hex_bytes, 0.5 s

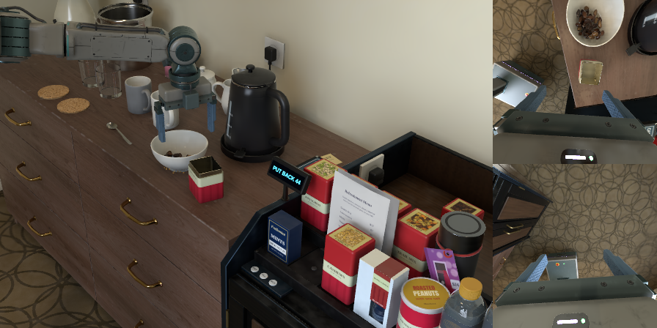R 100 652 367, 0 100 0, -6 0 -100, 110. L -132 739 1342, -1 100 0, 90 0 43, 110. Camera 1736, 0 53 85, 100 -1 0

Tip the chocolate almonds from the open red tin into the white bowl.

done
